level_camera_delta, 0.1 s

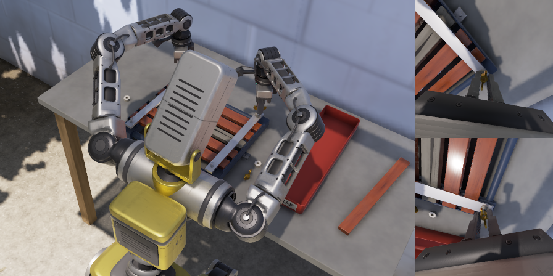R 223 1082 1164, 0 100 0, 5 0 100, 16. L -49 1081 1350, 0 100 0, -5 0 100, 16. Base. Camera 1992, 3 73 68, 100 -4 0

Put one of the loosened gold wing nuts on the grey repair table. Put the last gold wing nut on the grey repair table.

R514497485500528500484 L475496511500474500484 B500500500
